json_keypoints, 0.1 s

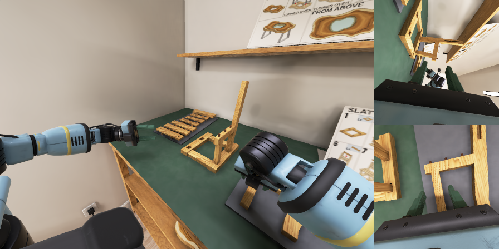R 572 98 79, 49 3 -87, 4 -100 -2, 56. L 456 517 152, 72 -69 1, -1 1 100, 46. Base. Head 43 26. Camera 202 63 435, 66 61 -44, 68 -73 0
{"right": {"points": [514.1, 93.7, 183.8, 570.9, 135.6, 79.6, 573.8, 59.7, 78.3]}, "left": {"points": [369.5, 599.6, 150.4, 456.1, 516.9, 184.4, 456.5, 516.5, 118.7]}, "base": [0.0, 0.0, 0.000], "head": [0.751, 0.455]}

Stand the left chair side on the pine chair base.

{"right": {"points": [521.3, 94.7, 162.8, 579.4, 134.9, 58.6, 581.1, 59.0, 58.0]}, "left": {"points": [369.7, 599.8, 150.3, 456.2, 517.1, 184.3, 456.7, 516.7, 118.5]}, "base": [0.2, -0.1, 0.000], "head": [0.750, 0.455]}
